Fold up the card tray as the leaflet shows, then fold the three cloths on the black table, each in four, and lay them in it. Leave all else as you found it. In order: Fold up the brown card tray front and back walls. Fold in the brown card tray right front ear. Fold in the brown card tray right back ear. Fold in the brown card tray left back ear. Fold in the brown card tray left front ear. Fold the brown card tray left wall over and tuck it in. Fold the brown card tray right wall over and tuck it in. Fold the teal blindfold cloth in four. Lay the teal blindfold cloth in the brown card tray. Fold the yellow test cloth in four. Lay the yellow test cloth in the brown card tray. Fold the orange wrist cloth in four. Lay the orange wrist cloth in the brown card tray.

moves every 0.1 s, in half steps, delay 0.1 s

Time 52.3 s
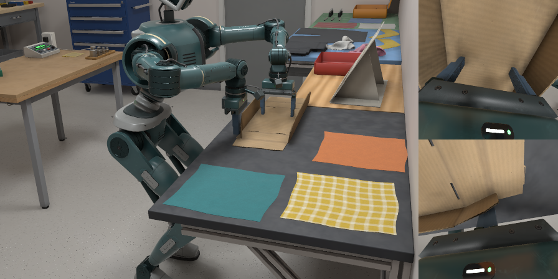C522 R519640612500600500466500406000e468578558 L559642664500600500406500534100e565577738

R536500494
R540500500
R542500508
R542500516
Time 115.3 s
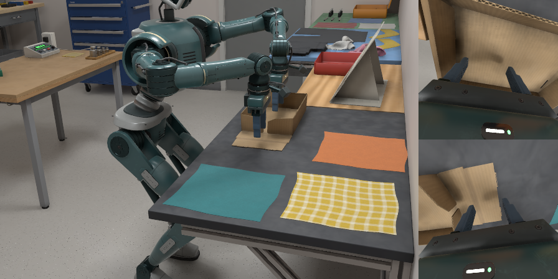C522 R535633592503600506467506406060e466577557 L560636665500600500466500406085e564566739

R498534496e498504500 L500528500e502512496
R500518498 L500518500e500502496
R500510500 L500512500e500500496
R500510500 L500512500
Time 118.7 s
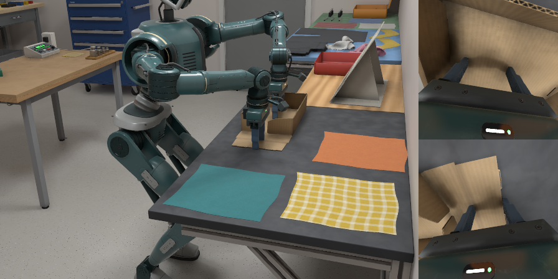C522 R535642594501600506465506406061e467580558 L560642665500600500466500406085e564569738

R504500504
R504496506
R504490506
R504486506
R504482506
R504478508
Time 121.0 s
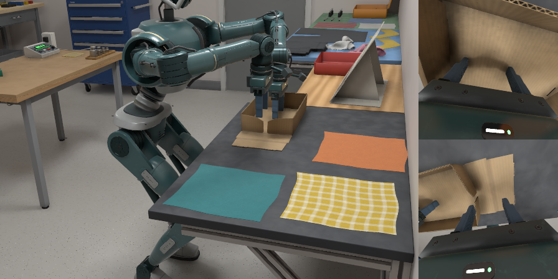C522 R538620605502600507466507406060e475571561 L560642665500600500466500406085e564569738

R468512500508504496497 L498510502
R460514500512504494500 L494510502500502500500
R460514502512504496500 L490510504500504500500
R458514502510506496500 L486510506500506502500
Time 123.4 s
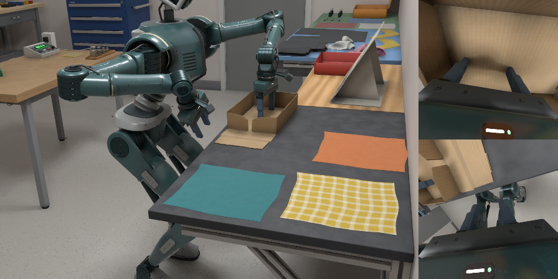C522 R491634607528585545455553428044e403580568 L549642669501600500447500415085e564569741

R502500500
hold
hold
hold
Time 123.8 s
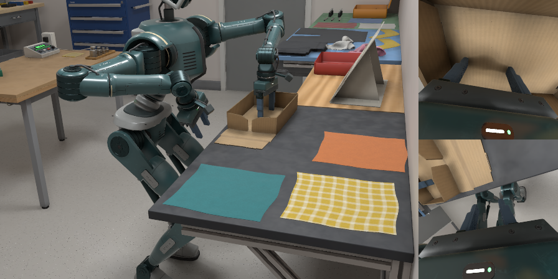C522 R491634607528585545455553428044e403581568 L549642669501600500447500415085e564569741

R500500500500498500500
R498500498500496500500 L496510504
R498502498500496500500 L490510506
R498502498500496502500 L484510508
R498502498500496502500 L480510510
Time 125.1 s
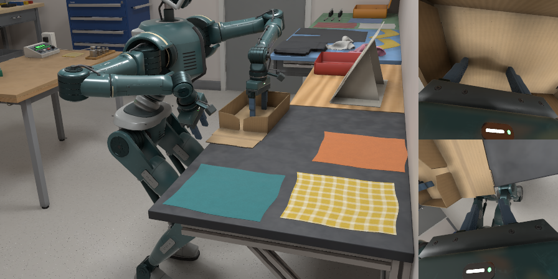C522 R490635606524585546461552424044e404581567 L542642672501600500447500415085e564568741

R498502498500496500500 L480508510
R498502498500496502500 L482508510
R498502498498496502500 L482508508
R500500498498496500500 L488510506
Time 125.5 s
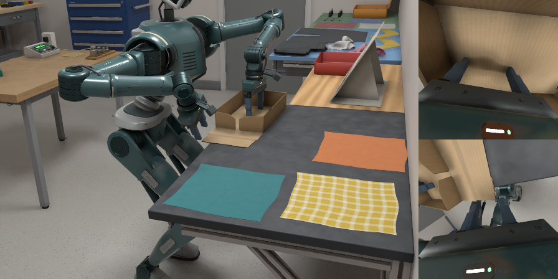C522 R490635606522585547463552423044e404581567 L539642673501600500447500415085e564567741

R500500498500496500500 L492512504
hold
R500502500500498500500
hold
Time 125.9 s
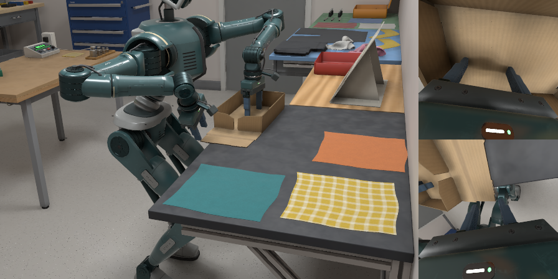C522 R489635605521586547465552422044e405581566 L538642674501600500447500415085e564567741

R500500500
R500502500
R504510506502500498500
R508518514506500498500
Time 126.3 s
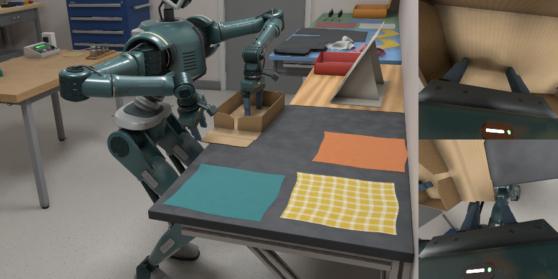C522 R489636605521586547465552422044e405581566 L538642674501600500447500415085e564567741

R510522520506500498500
R510522518506500498500
R508518512506500498500
R504516506
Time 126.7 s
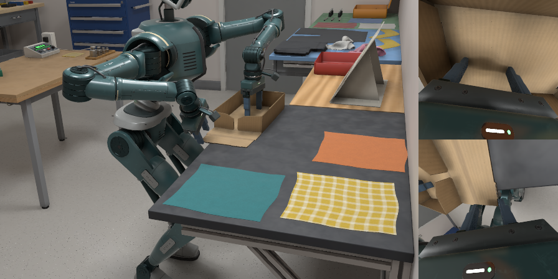C522 R491640609522583551466556424044e407580565 L538642674501600500447500415085e564567741

R502516504502500498500
R502514504
R504510506
R504504510502500500500
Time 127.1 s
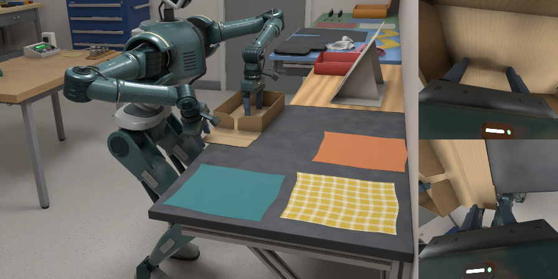C522 R492643610523582552467557425044e408580564 L538642674501600500447500415085e564567741

R502496508
R500488502500500500497
R500482500
R502480502
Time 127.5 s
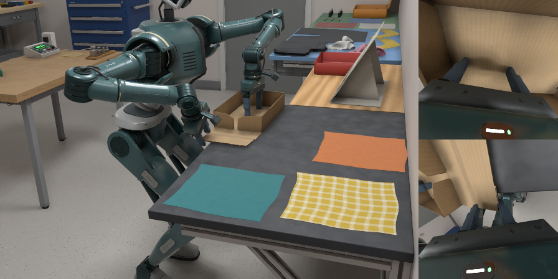C522 R492642611523582552467557425041e409580564 L538642674501600500447500415085e564567741

R502478502
R502474502500500500497
R502472504
R504472506500500500497
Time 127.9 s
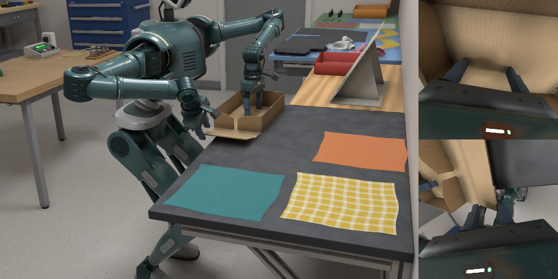C522 R492637611523582552467557425039e408580564 L538642674501600500447500415085e564567741

R504468508
R506466510500500500497
R506466512496500502500
R506470514492500504500
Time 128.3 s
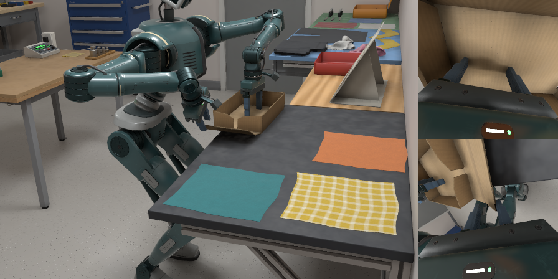C522 R493630613522582552466557425033e409580564 L538642674501600500447500415085e564567741

R504482510492500502500
hold
R502498500
hold
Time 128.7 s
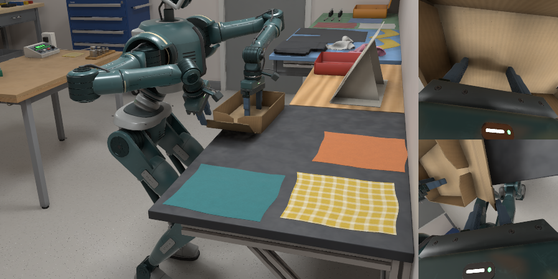C522 R494627615521585548466553422033e412580563 L538642674501600500447500415085e564567741

R502498502500498502497
R504488510502494506500
R510476520506492512500
R514470526506492514500
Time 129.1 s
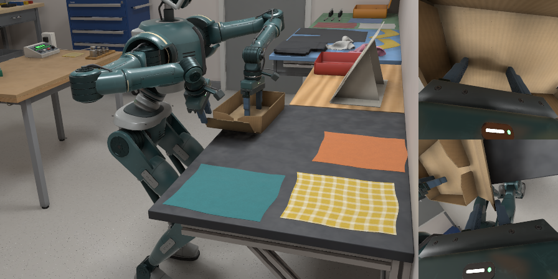C522 R494625616517585550466553422031e414580562 L538642674501600500447500415085e564567741

R518470526504492512500
R526472524498496508500
R534476524492498504500
R540478524488502502500
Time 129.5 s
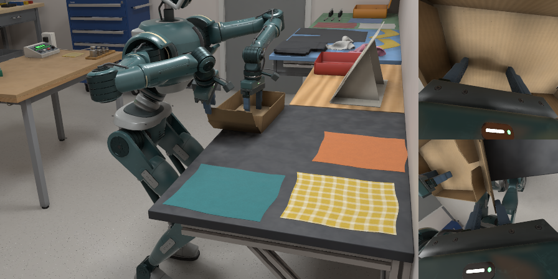C522 R499619621508586551465550421030e427579557 L538642674501600500447500415085e564567741

R540482524484504500500
R538484522482504498500e572476493
R538488520482504496500e570472499
R536492520484504496500
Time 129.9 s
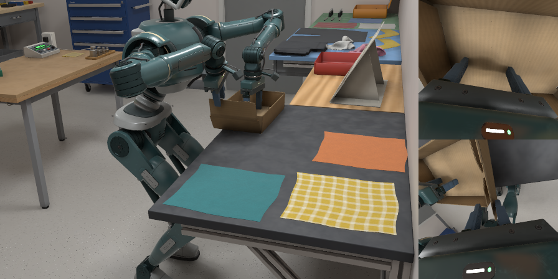C522 R507615626509591540463540416030e444576555 L538642674501600500447500415085e564567741

R534494522484502498500
R532496522486502498500
R530498520488502498500
R528500518490500500500
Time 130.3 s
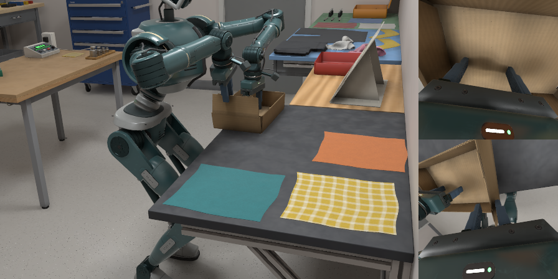C522 R514614630511595529462531413030e459571556 L538642674501600500447500415085e564567741

R526500516490500504500
R520502516
R512502518
R508504518
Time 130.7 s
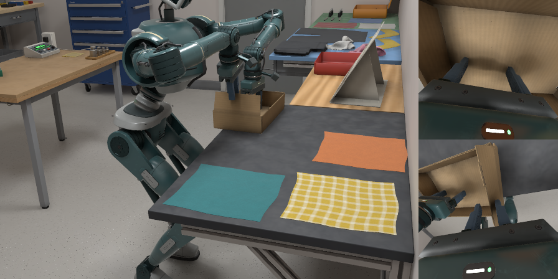C522 R518614634509597524461525411030e470568559 L538642674501600500447500415085e564567741

R508506518
R508508518
R506508516
R506510516
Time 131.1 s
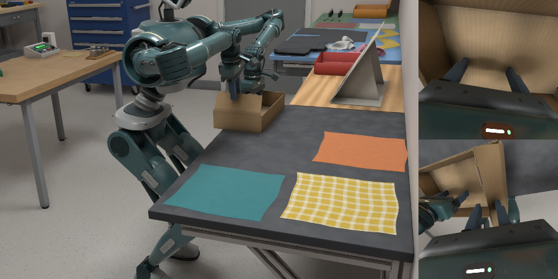C522 R520615637510597524461526412031e474568561 L538642674501600500447500415085e564567741

R506512516
R506514516
R506516516e514500506
R506518514e512498506
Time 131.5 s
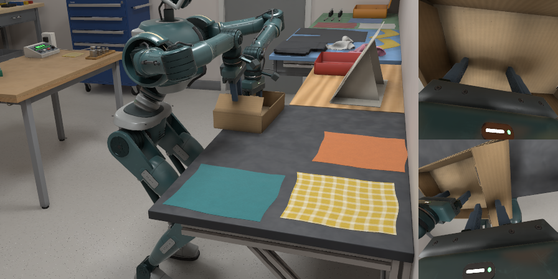C522 R521617640510597524461526412030e478568563 L538642674501600500447500415085e564567741

R504518512
R504518510
R502518508
R502518506
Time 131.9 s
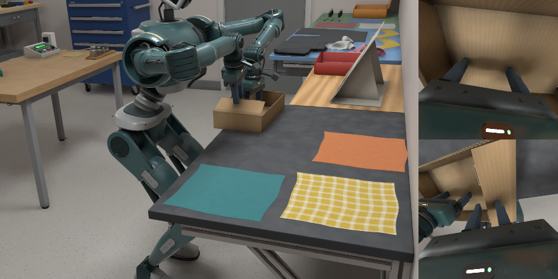C522 R522621643510597524461526412030e480568564 L538642674501600500447500415085e564568741

R500516504
R500514504
R500514502
hold
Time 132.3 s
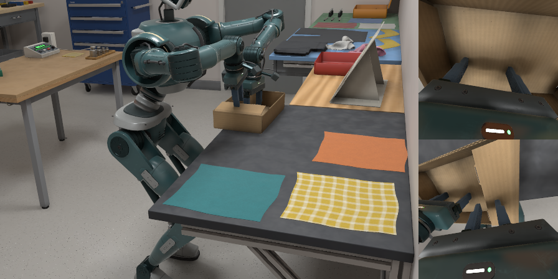C522 R523623643510597524461526411030e482569564 L538642674501600500447500415085e564568741

hold
hold
R498506496490500504490
R496510492478500510480
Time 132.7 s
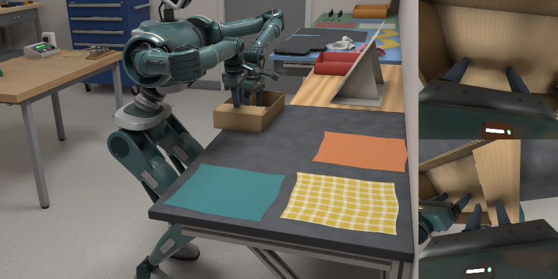C522 R522624643510597523461525411029e482570564 L538642674501600500447500415085e564568741

R496512490474500512500
R496510490474500512485
R496508488476500510500
R498506490478500508500
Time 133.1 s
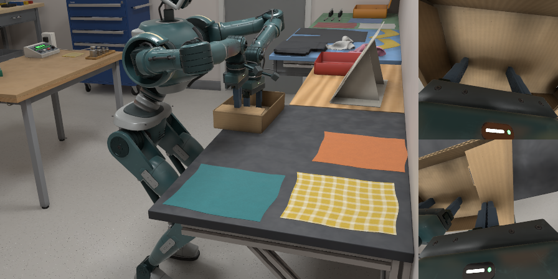C522 R521626641501600505460505408000e490566570 L538642674501600500447500415085e564568741

R498506492484500506500
R500504494492500504513
R498502492494500504500
R496500488492500504526
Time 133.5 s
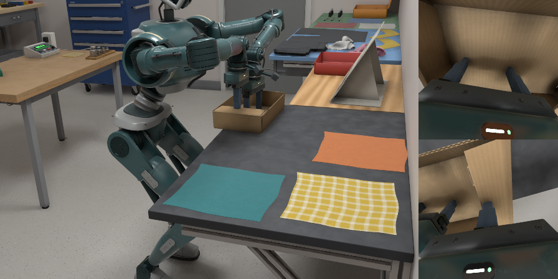C522 R521627640497600495460495408003e494564573 L538642674501600500447500415085e564568741

R496500486490500504500
R494500486492500502523
R494500486494500502500
R494500486498500502517
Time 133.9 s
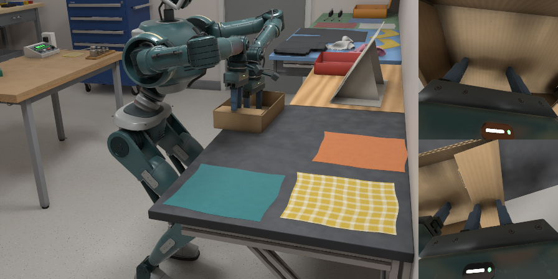C522 R520626637495599490460488409038e495563574 L538642674501600500447500415085e564568741

R496500486
R496500486500500500514
R496500486502500498500
R496502488506500496500
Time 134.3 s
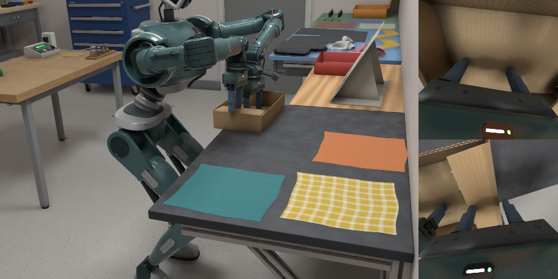C522 R518626634495599489460488409062e492563572 L538642674501600500447500415085e564568741

R498502492
hold
hold
R500508500506500498500
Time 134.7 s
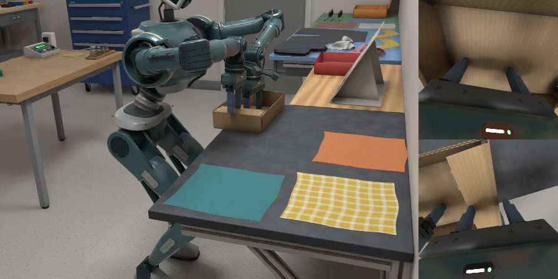C522 R518626633496600492460491409062e489564570 L538642674501600500447500415085e564568741

R500514500510500496497
R500516498510500496500e480510484
R500514500510500496492e482506488
R500514500
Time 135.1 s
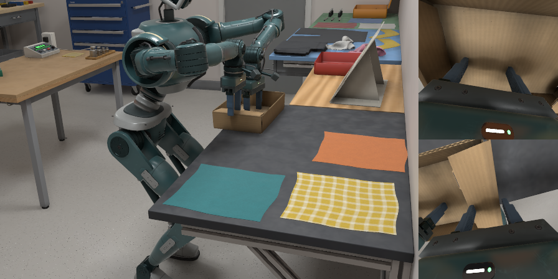C522 R518628633499600499460498408055e486566567 L538642674501600500447500415085e564568741

R500516498
R500514500
hold
hold
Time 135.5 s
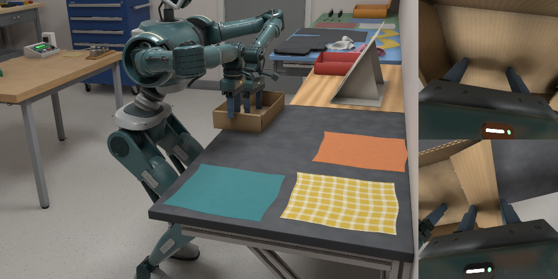C522 R518630633500600501460501408054e485567566 L538642674501600500447500415085e564567741

hold
R500510500500500502495
R500514500500500502489
R500518498
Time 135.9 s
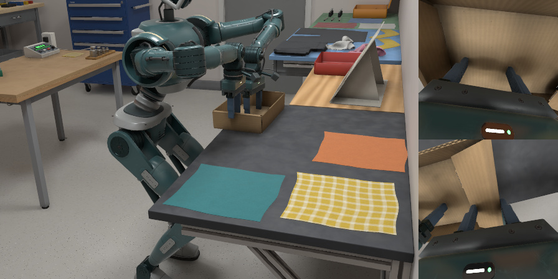C522 R518631633500600501460501408046e485568566 L538642674501600500447500415085e564567741

R500516498498500500493
R498514498
R498514498500500500490
R498516496500500502490
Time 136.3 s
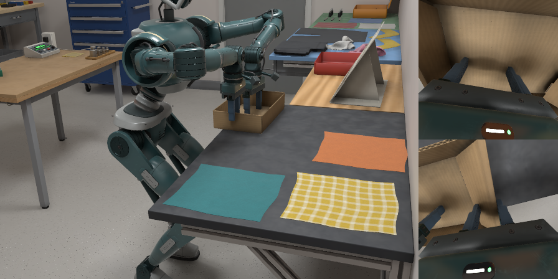C522 R518633633500600500460500408034e485569566 L538642674501600500447500415085e564567741

R498516498500498500490
R498514498500498500494
R500514500
R500512500502500502500
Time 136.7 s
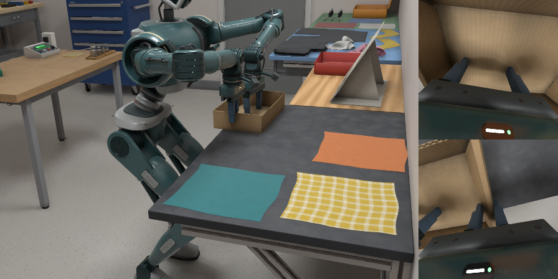C522 R517635631500600499460500408023e484570565 L538642674501600500447500415085e564568741

R500508500
hold
R500504500
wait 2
R500510500500500500503
R500516500500500500505
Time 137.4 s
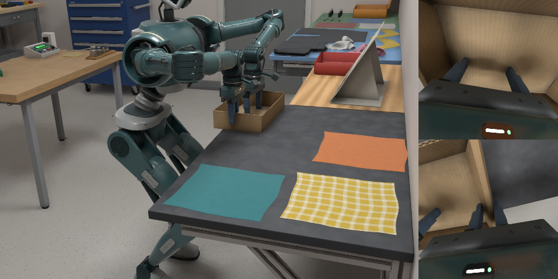C522 R517636631500600500460500408023e484570565 L538642674501600500447500415085e564567741

R500518498
R500518498502500500500
R498518498504500498500
R498518498504500498500
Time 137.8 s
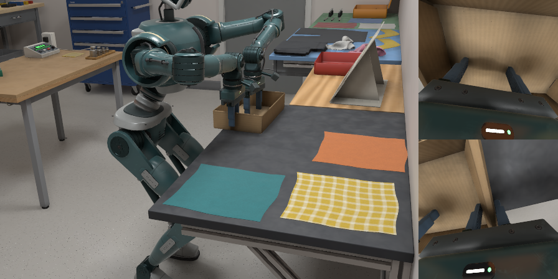C522 R517639632500600502460501408028e484572565 L538642674501600500447500415085e564567741

R498514496
R498510494500500502497
R498508494498500502500
hold
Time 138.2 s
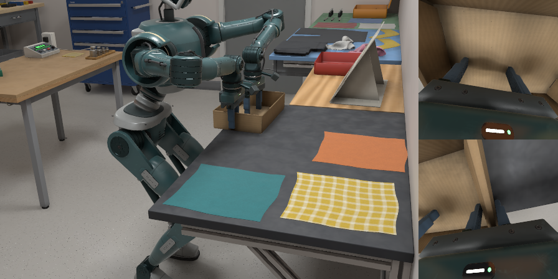C522 R517640632502600505460505408028e482574564 L537642674501600500447500415085e564567741

R498506494496500502496
R498506494496500502509
R498506496496500502490
hold
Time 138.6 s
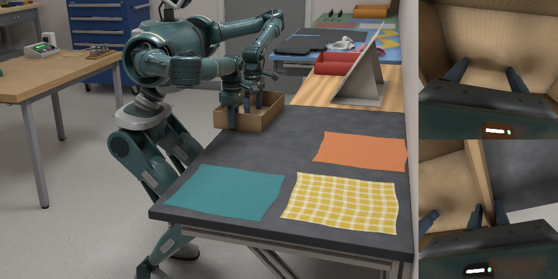C522 R517640632502600504460505408027e482574564 L537642674501600500447500415085e564567741

hold
hold
R498508494500500500495
R498508494502500500490
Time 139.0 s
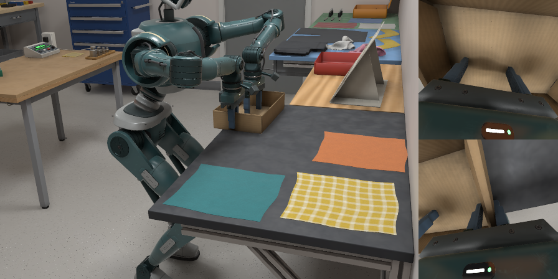C522 R517640632502600504460504408025e482574564 L537642674501600500447500415085e564567741

R498508492
R496508492498500502490
R496508492498500502490
R498508492498500502490
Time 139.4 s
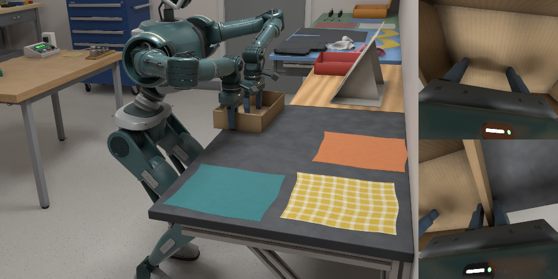C522 R517640631502600506460507409021e480574563 L537642674501600500447500415085e564567741

R498508492496500502490
R498508492496500502491
R498508494494500502491
R498508494490500504492
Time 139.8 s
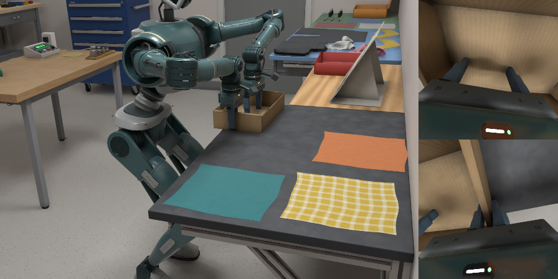C522 R517640631502600507460507409016e479574562 L537642674501600500447500415085e564567741

R500508496492500504493
R500508496496500502493
R500506498498500500495
R500506500500498500495
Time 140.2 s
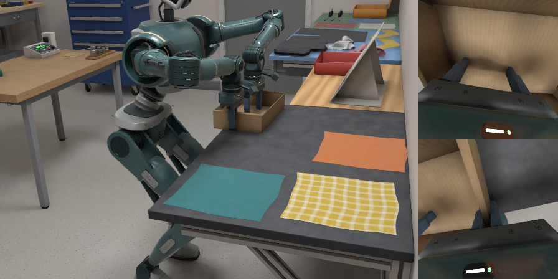C522 R516640630501600503460503409010e481574563 L537642674501600500447500415085e564567741

R500506500500498500495
hold
hold
R500506500496500502500
R500506500492500502500
